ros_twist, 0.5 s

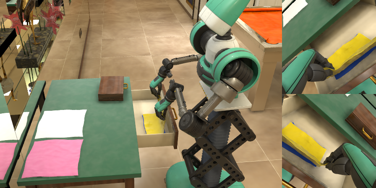R 268 -314 803, -23 4 -97, 97 9 -22, 0, tips 13 48 124, 22 52 126, 2 46 124, -12 47 121, -28 49 110. L 268 -108 795, -23 -5 -97, -97 10 22, 0, tips 13 -45 124, 23 -51 126, 2 -52 127, -13 -47 122, -28 -49 109. Base. Camera 530 1249 1806, -8 -84 -53, -100 9 0

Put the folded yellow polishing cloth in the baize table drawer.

right_twist: {linear: {x: -0.039, y: 0.001, z: -0.037}, angular: {x: 0.00, y: 0.03, z: 0.00}}
right_gripper: {position: 0.000}
right_thumb: {thumb_x: 0.000, thumb_y: 0.000, thumb_z: 0.000}
right_index: {index_x: 0.000, index_y: 0.000, index_z: 0.000}
right_middle: {middle_x: 0.000, middle_y: 0.000, middle_z: 0.000}
right_ring: {ring_x: 0.000, ring_y: 0.000, ring_z: 0.000}
right_little: {little_x: 0.000, little_y: 0.000, little_z: 0.000}
left_twist: {linear: {x: -0.038, y: -0.001, z: -0.037}, angular: {x: -0.01, y: 0.02, z: -0.01}}
left_gripper: {position: 0.000}
left_thumb: {thumb_x: 0.000, thumb_y: 0.000, thumb_z: 0.000}
left_index: {index_x: 0.000, index_y: 0.000, index_z: 0.000}
left_middle: {middle_x: 0.000, middle_y: 0.000, middle_z: 0.000}
left_ring: {ring_x: 0.000, ring_y: 0.000, ring_z: 0.000}
left_little: {little_x: 0.000, little_y: 0.000, little_z: 0.000}
cmd_vel: {linear: {x: 0.000, y: 0.000}, angular: {z: 0.000}}
